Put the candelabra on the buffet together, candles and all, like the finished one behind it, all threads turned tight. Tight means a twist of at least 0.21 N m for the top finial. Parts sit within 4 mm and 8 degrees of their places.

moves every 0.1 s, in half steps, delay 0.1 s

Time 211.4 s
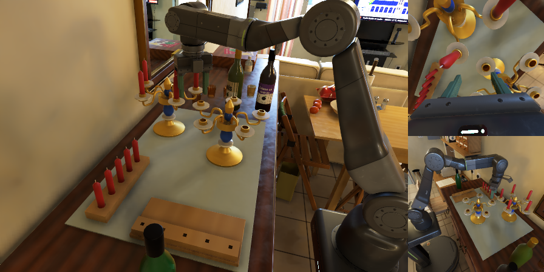C533 R494586442503600498594498535069e563520383

R409546435
R407548435501500504500
R405548435
R412546438
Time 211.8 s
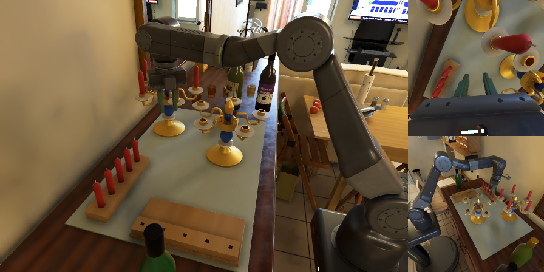C533 R474596429502600500594498535032e550528380

R419544443500500502500
R435536454
R453524466500500502500
R472514479
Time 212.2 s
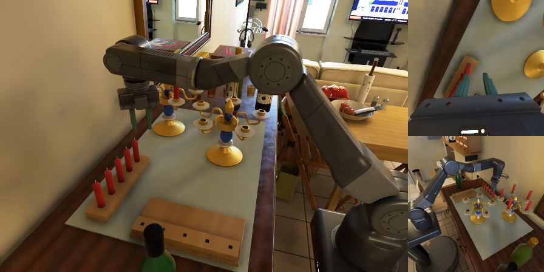C533 R455606417501600500594499535032e538539376

R486506488500500502500
R495502495
hold
hold
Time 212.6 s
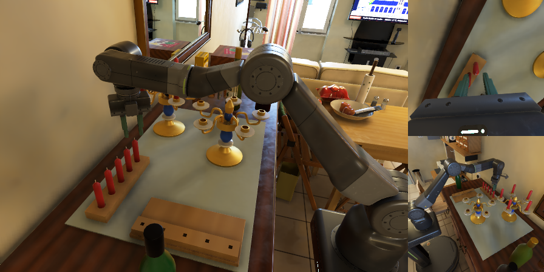C533 R451608414501600500594499535032e534542375

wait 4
R504512499
R504526499500500502500
R502544500
R502556500
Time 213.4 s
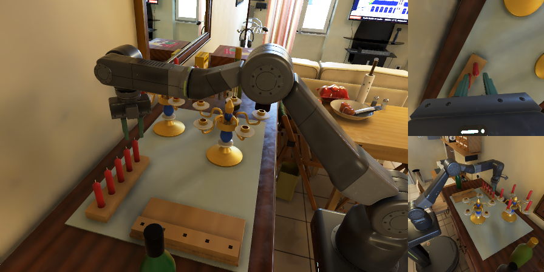C533 R451611414500600500594500535032e535542375

R502554500
R502540500
R502524500
R502512500
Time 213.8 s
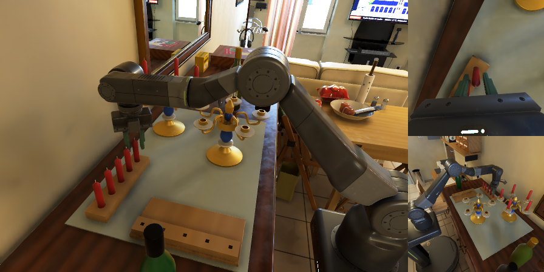C533 R451621414500600500594500535032e533543375

hold
hold
R502498500500500500481
hold
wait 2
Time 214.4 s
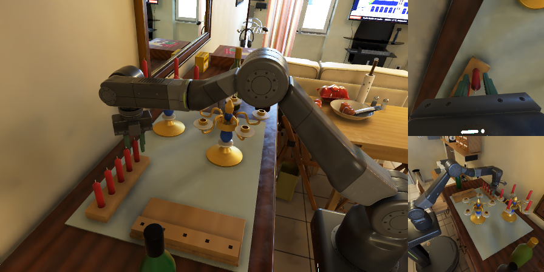C533 R451624414500600500594500535032e533544375

hold
hold
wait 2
R502484498
R504470497
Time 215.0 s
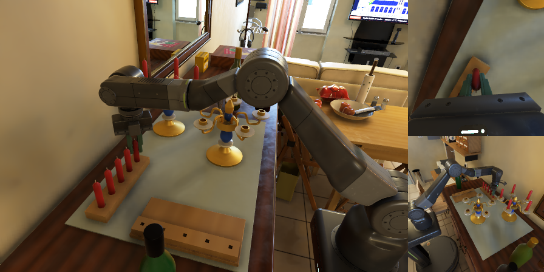C533 R451624414500600500594500535017e533544375

R506452497
R510442496
R526446485
R546456476
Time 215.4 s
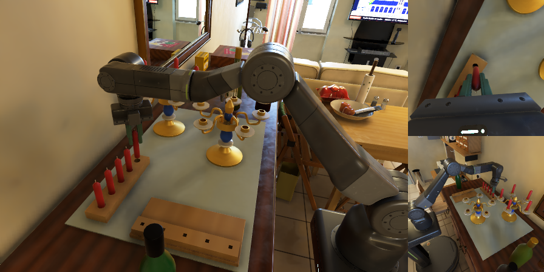C533 R452614414500600500594500535017e535541374

R570458461
R587454454502500500500
R599448452
R606446457
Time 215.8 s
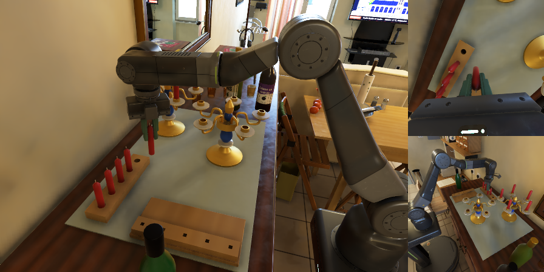C533 R468604405499600501594500535017e549526369

R609444471502500500500
R613444484
R613444498
R614444511
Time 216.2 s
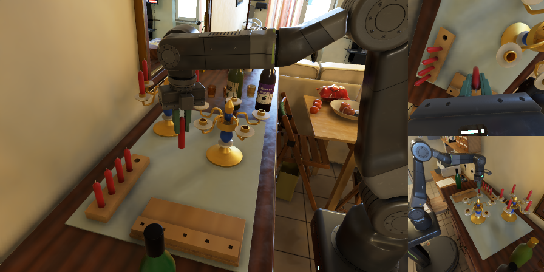C533 R492592399499600502594500535017e572511363

R613444521502500500500
R614444525
R610446523
R601450523
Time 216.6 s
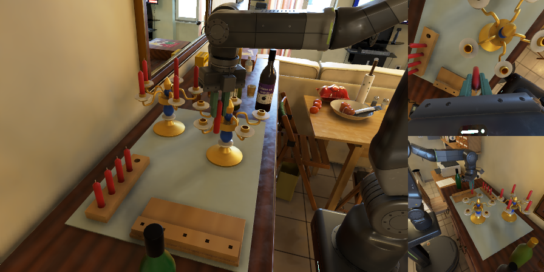C533 R516581403498600503594501535017e595504359

R585460520502500498500
R564474515
R538496510
R521512506
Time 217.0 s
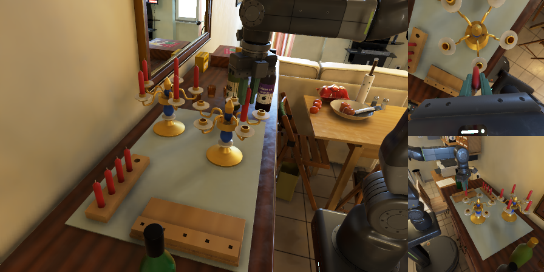C533 R532574406499600504594500535017e610501355

R509516503
R502510500
hold
hold
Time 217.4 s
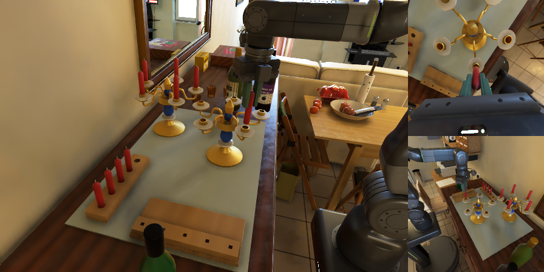C533 R534576407499600504594500535017e611501355

R502500500
hold
R500500500
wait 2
R498500500
hold
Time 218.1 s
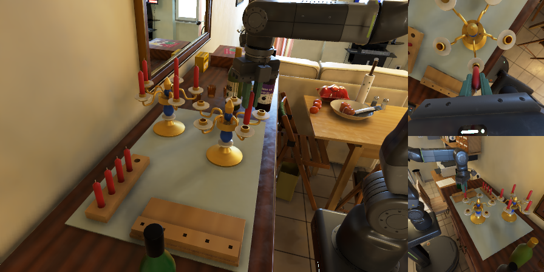C533 R534577407499600504594500535017e611501355

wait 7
R502500498
hold
hold
R502498500
hold
hold
hold
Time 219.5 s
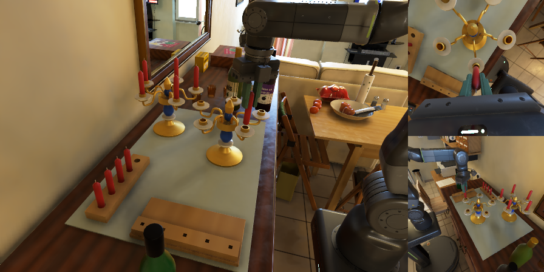C533 R534577407499600504594500535017e611501355

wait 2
R502502500
R502506500
R502508500
R500510500502500502500
R500510500
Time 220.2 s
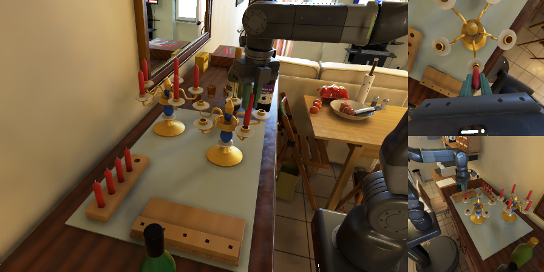C533 R535578407499600504594499535017e611501355

R502510500
R500510500
R500510500
R500508500
